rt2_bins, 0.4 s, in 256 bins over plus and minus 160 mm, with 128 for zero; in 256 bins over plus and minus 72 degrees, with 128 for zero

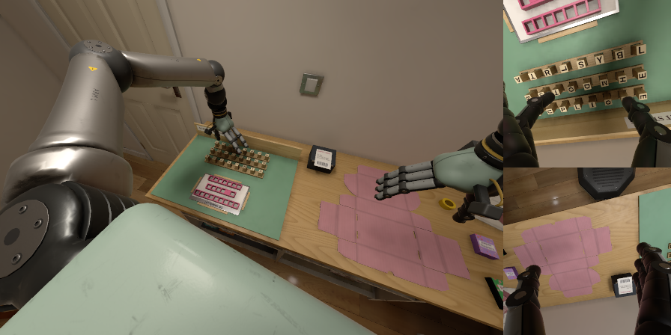R 436 -212 375, 0 0 -100, 0 100 0, 126, tips 0 -75 145, 23 74 147, 0 74 147, -23 74 147. L 572 407 156, -2 -9 -100, 18 98 -9, 94, tips 0 59 146, 23 -102 129, 0 -53 147, -23 -102 129. Base. Head 28 53. Camera 121 36 712, 53 28 -80, 47 -88 0

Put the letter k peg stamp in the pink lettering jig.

0 128 128 128 128 128 128 0 128 128 128 128 128 128 128 128 128 128 128 128 148 152 114 128 129 141 121 128 120 128 128 128 128 128 139 128 128 128 128 128 128 128 128 128
